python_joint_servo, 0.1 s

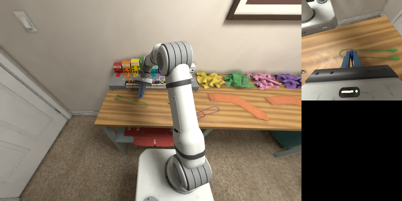R joints -18 37 88 24 92 24, 483 230 73, -66 22 -72, 25 97 6, 10. Torso joints 350. Base. Camera 2 152 578, 65 1 -76, 2 -100 0
arm.servo_j([-0.308, 0.650, 1.532, 0.418, 1.614, 0.415])
arm.gripper.move(0.010)
torso.move(0.350)
base.move(0.000, 0.000, 0.000)

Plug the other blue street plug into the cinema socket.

arm.servo_j([-0.280, 0.577, 1.509, 0.301, 1.496, 0.278])
arm.gripper.move(0.000)
base.move(0.000, 0.000, 0.001)
